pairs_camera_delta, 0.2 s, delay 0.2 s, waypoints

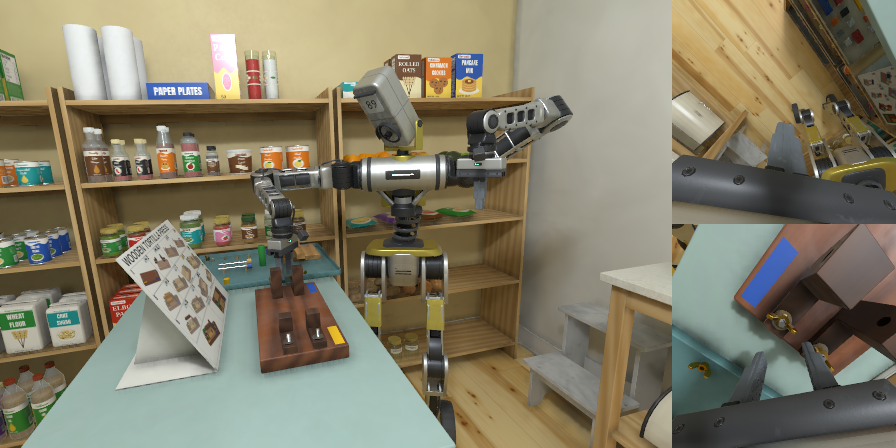R -161 156 1106, 4 98 21, -35 21 -91, 46. L 379 -51 920, 5 98 20, -77 -9 63, 0. Base. Camera 439, -4 -98 -20

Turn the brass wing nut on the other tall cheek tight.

R: position x=-12 y=+6 z=-25 rotation rx=-0.5 ry=-1.0 rz=-0.6 grip=+1 | L: position x=-1 y=+0 z=+0 rotation rx=+0.0 ry=+0.4 rz=-0.1 | base forward=+0 left=+0 turn_left=+0.0
